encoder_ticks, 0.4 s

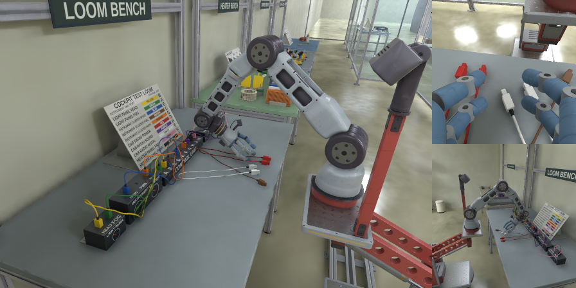R joints 10 45 102 -17 86 -101, 634 -140 80, -80 -15 -57, -19 98 0, 42, tips 18 -29 147, 18 29 147, -18 29 147, -18 -29 147. Torso joints 415. Base. Camera 421 1015 679, 27 -86 -44, -94 -33 4
2166,2557,3211,1853,3029,894,42,18,-29,147,18,29,147,-18,29,147,-18,-29,147,415,0,0,2048

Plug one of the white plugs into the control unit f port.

2096,2534,3266,1763,2979,852,42,18,-29,147,18,29,147,-18,29,147,-18,-29,147,415,0,0,2048
